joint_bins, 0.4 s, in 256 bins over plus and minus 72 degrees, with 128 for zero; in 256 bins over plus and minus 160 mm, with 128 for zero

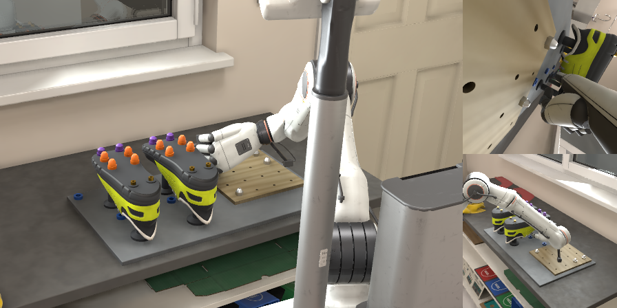R joints 22 45 85 47 91 119, 774 -10 67, 83 45 -33, -52 84 -16, 0, tips 38 119 124, 38 204 138, 8 58 91, -14 54 83, -32 53 77. Torso joints 395. Base. Camera -916 758 981, 80 -42 -44, -45 -89 4

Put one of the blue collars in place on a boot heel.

127 128 132 131 124 126 0 128 128 128 128 128 128 128 128 128 128 128 128 128 128 128 128 128 128 128
